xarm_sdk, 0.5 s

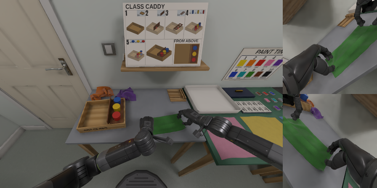R 432 -265 45, 24 12 -96, 86 44 27, 26, tips 15 26 124, 23 67 125, 6 67 125, -10 40 66, -21 39 59. L 386 -51 45, 26 -3 -96, -96 12 -27, 26, tips 15 -26 124, 23 -67 125, 6 -67 125, -10 -41 66, -21 -39 59. Base. Head 0 42. Camera 92 -3 612, 72 0 -70, 0 -100 0
right.set_servo_cartesian([432.4, -264.8, 44.7, 164.4, 0.0, 117.4])
right.set_gripper_position(228)
right.move_thumb(15.4, 26.3, 124.0)
right.move_index(23.5, 67.3, 125.5)
right.move_middle(6.0, 66.9, 125.0)
right.move_ring(-9.8, 40.1, 66.0)
right.move_little(-21.2, 39.5, 59.2)
left.set_servo_cartesian([386.1, -51.3, 45.1, -164.6, -0.1, -97.0])
left.set_gripper_position(228)
left.move_thumb(15.0, -26.3, 124.1)
left.move_index(23.4, -67.1, 125.5)
left.move_middle(5.9, -67.0, 125.4)
left.move_ring(-9.5, -40.6, 65.7)
left.move_little(-21.4, -39.3, 59.5)
base.move(0.0, 0.0, 0.0)
head.move(-0.1, 42.0)

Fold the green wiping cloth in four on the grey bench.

right.set_servo_cartesian([433.1, -265.6, 48.2, 166.0, -0.3, 117.4])
right.move_index(23.9, 66.9, 125.2)
right.move_middle(5.9, 67.1, 124.6)
right.move_ring(-9.8, 39.6, 65.8)
right.move_little(-21.0, 39.5, 59.3)
left.set_servo_cartesian([387.7, -51.1, 49.2, -166.1, -0.3, -97.0])
left.move_index(23.4, -67.2, 125.5)
left.move_middle(5.8, -66.7, 125.1)
left.move_little(-21.2, -39.3, 59.6)
base.move(0.0, 0.1, 0.0)
